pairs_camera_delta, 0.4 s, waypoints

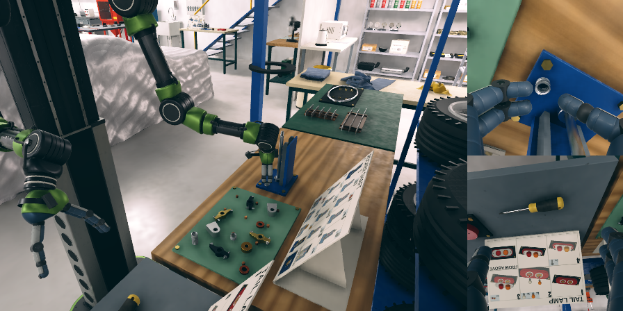R -358 207 649, 49 86 16, 50 -43 75, 126, tips 0 -75 146, 12 74 147, -12 74 147. L 136 94 1172, 5 88 48, 10 -48 87, 27, tips 0 23 130, 12 -21 131, -12 -21 130. Base. Camera 1581, 1 -87 -49

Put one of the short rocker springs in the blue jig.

R: position x=+0 y=+0 z=+0 thumb thumb_x=+0 thumb_y=+0 thumb_z=+0 index index_x=+0 index_y=+0 index_z=+0 middle middle_x=+0 middle_y=+0 middle_z=+0 | L: position x=+1 y=+22 z=+10 grip=+1 thumb thumb_x=+0 thumb_y=+0 thumb_z=+0 index index_x=+0 index_y=-1 index_z=+0 middle middle_x=+0 middle_y=+0 middle_z=+0 | base forward=+0 left=+0 turn_left=+0.0
